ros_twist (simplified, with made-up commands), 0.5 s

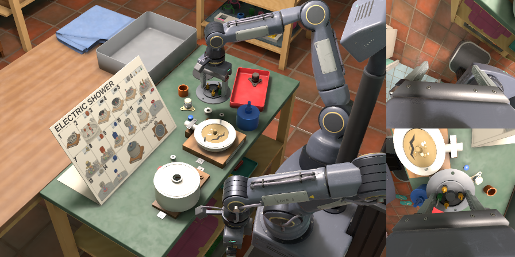R 491 -124 144, 0 1 -100, 100 0 0, 74. L 130 370 113, 0 0 -100, 42 -91 0, 110. Base. Camera -177 1031 1277, 39 -59 -71, -84 -55 0

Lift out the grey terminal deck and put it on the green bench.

right_twist: {linear: {x: 0.116, y: -0.172, z: -0.146}, angular: {x: 0.00, y: 0.00, z: 0.00}}
right_gripper: {position: 0.066}
left_twist: {linear: {x: 0.000, y: -0.001, z: 0.000}, angular: {x: 0.00, y: 0.00, z: 0.00}}
left_gripper: {position: 0.110}
cmd_vel: {linear: {x: 0.000, y: 0.000}, angular: {z: 0.000}}
